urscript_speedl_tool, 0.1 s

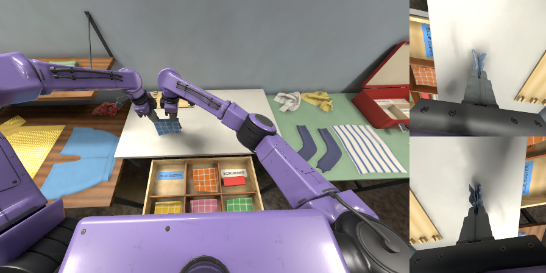R -149 509 417, -13 99 0, 4 0 -100, 5. L -236 509 413, 14 99 1, -4 -1 100, 4. Base. Camera 750, 0 85 53, 100 0 0

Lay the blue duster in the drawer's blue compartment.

speedl(in_tool([-0.001, 0.088, 0.023, 0.00, 0.00, 0.00]), a=5) # right
rq_move(255) # right
speedl(in_tool([-0.002, -0.087, 0.027, 0.00, 0.00, 0.00]), a=5) # left
rq_move(255) # left
set_base([0.000, 0.000, 0.00])
